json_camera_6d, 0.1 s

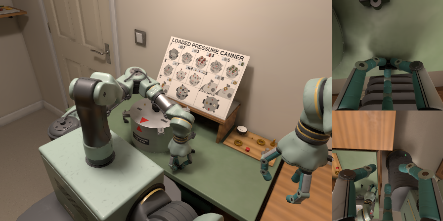R 284 174 547, -4 82 57, -90 22 -39, 59, tips 0 -38 146, 32 19 146, -32 19 146. L 51 236 988, -4 82 57, 98 15 -16, 14, tips 0 16 145, 12 -5 144, -14 -8 147. Base. Camera 771, 4 -82 -57
{"right": {"position": [0.284, 0.174, 0.547], "rotation": [0.443, 0.527, -0.725, -0.895, 0.221, -0.387], "gripper": 0.059, "thumb": [0.000, -0.038, 0.146], "index": [0.032, 0.019, 0.146], "middle": [-0.032, 0.019, 0.146]}, "left": {"position": [0.051, 0.236, 0.988], "rotation": [0.215, -0.552, 0.806, 0.976, 0.152, -0.156], "gripper": 0.014, "thumb": [0.000, 0.016, 0.145], "index": [0.012, -0.005, 0.144], "middle": [-0.014, -0.008, 0.147]}, "base": [0.000, 0.000, 0.000]}

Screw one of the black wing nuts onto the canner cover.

{"right": {"position": [0.283, 0.174, 0.547], "rotation": [0.443, 0.526, -0.726, -0.895, 0.222, -0.386], "gripper": 0.059, "thumb": [0.000, -0.038, 0.146], "index": [0.033, 0.019, 0.146], "middle": [-0.033, 0.019, 0.146]}, "left": {"position": [0.051, 0.231, 0.984], "rotation": [0.215, -0.552, 0.806, 0.976, 0.152, -0.157], "gripper": 0.000, "thumb": [0.000, 0.006, 0.141], "index": [0.000, -0.001, 0.138], "middle": [0.005, 0.003, 0.136]}, "base": [0.000, 0.000, 0.000]}
